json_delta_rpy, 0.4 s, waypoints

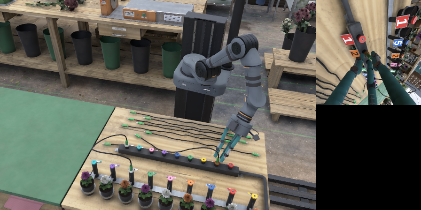R 528 268 884, 51 -27 -82, 76 58 28, 26. Base. Camera 1415 286 1861, -73 -27 -63, -36 93 2

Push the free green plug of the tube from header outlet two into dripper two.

{"arm": {"position": {"x": -24.3, "y": -8.4, "z": 37.7}, "rotation": {"roll": -1.6, "pitch": 5.0, "yaw": 4.2}}, "base": {"forward": -0.1, "left": 0.4, "turn_left": 0.0}}
